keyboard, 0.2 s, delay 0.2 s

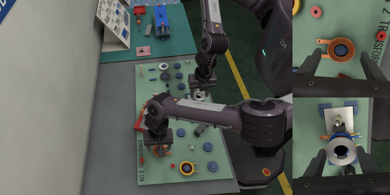R 179 765 593, 0 100 0, 100 0 5, 57. L -18 823 366, 0 100 0, -100 0 -4, 73. Base. Camera 1659, -7 79 61, 100 9 0

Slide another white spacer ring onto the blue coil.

R> f12 x9 L> f6
